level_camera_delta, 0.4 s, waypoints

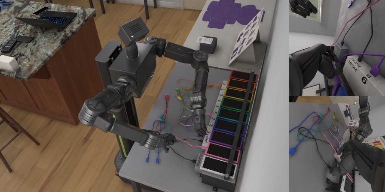R -5 1210 812, 31 94 -13, 40 -1 92, 16, tips 14 19 91, 14 59 92, 6 37 62, -8 34 55, -18 33 50. L 186 1267 916, 47 83 -30, 54 0 84, 3, tips 15 -28 91, 16 -48 92, 5 -38 52, -8 -36 46, -19 -36 42. Base. Camera 1370, -8 71 70, 99 11 0

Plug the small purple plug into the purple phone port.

R500500501500500500501t500500500i500500500m500500500l500500500 L505501498500500500498t501480486i504519485m500500500r500499499l500500500 B500500500
